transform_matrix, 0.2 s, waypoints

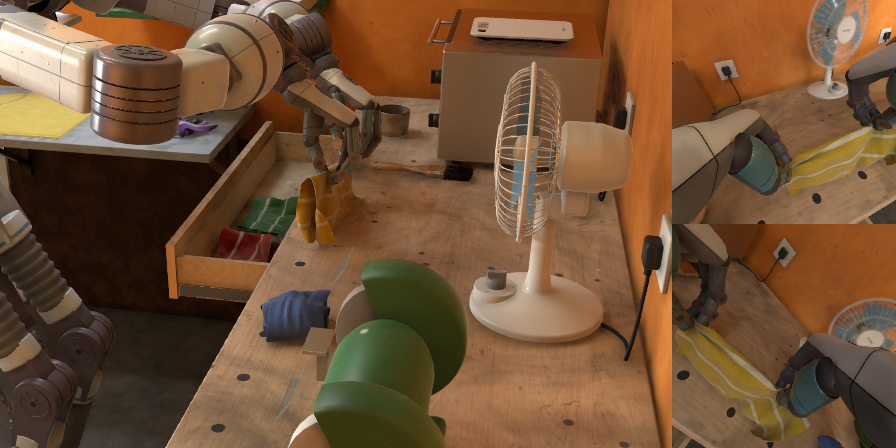R 656 -40 984, 1 -25 -97, 100 5 -1, 0, tips 21 52 152, 30 69 154, 6 68 153. L 658 150 955, -2 -38 -92, -100 8 -1, 0, tips 22 -51 151, 30 -71 154, 6 -71 153. Base. Camera 956 -1598 1614, -16 89 -42, 98 18 1
right matrix: -0.050 0.999 0.005 0.656 0.968 0.049 -0.245 -0.040 -0.245 -0.007 -0.969 0.984; gripper: 0.000; thumb: 0.021 0.052 0.152; index: 0.030 0.069 0.154; middle: 0.006 0.068 0.153
left matrix: -0.072 -0.997 -0.024 0.658 -0.922 0.076 -0.381 0.150 0.382 -0.005 -0.924 0.955; gripper: 0.000; thumb: 0.022 -0.051 0.151; index: 0.030 -0.071 0.154; middle: 0.006 -0.071 0.153
base: 0.000 0.000 0.000

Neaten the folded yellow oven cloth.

right matrix: -0.050 0.999 0.006 0.667 0.968 0.049 -0.244 -0.040 -0.244 -0.007 -0.970 0.974; thumb: 0.023 0.061 0.149; index: 0.030 0.061 0.151; middle: 0.006 0.067 0.152
left matrix: -0.071 -0.997 -0.024 0.665 -0.921 0.075 -0.382 0.150 0.382 -0.005 -0.924 0.946; thumb: 0.023 -0.057 0.149; index: 0.030 -0.064 0.151
